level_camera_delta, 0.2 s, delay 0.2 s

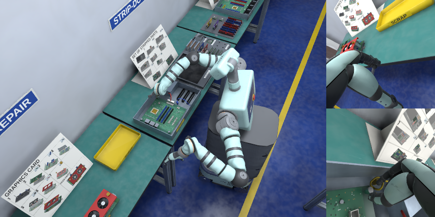R -129 1458 1197, 0 100 1, -22 0 97, 11, tips 13 23 104, 13 56 105, 5 36 63. L -21 1399 651, 0 100 0, 98 0 18, 81, tips 13 10 103, 18 -89 104, 3 -90 105. Base. Camera 1511, -5 80 59, 100 6 0

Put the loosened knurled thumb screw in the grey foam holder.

R499509500500500500499t500500500i500500500m500500500 L500500500500500500500 B500500500
